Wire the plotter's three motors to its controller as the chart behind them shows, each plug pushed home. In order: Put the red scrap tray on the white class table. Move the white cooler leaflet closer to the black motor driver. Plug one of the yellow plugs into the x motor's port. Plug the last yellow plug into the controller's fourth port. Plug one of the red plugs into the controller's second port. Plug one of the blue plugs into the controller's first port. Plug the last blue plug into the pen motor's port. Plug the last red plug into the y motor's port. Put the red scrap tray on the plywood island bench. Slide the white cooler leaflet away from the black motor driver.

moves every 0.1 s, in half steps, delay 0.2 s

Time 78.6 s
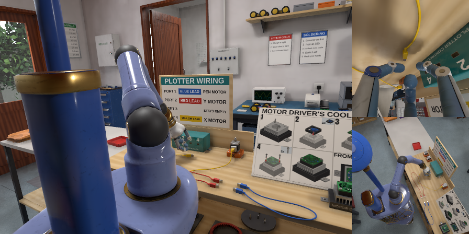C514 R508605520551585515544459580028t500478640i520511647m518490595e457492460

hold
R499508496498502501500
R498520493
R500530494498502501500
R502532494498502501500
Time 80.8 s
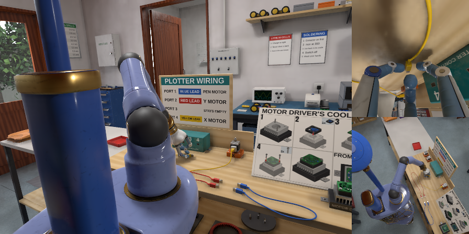C514 R510614520550586512546462580028t500478640i520511647m518490595e458498463

hold
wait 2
Rt500514500i497498500
Ri489493497
Rt500515499
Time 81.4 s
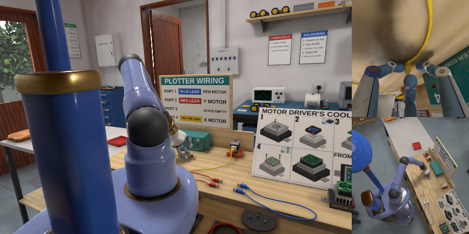C514 R510615520550586512546462580027t500478640i519512647m518490595e458499464

Rt500507500i492495498
Rt500512495
Rt500515491
hold
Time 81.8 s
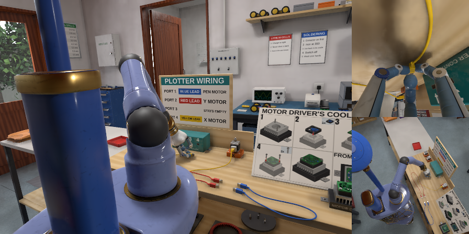C514 R510615520550586512546462580015t500491642i514510647m518490595e458499464

hold
Rt500508494
Rt500504495
hold
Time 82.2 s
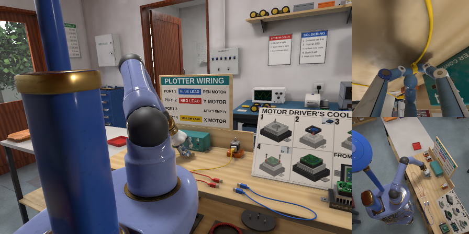C514 R510615520550586512546462580014t500498639i516515648m518490595e458499464

hold
Rt500490501i505496498
Rt500488501i512495498
Rt500489501i514494498
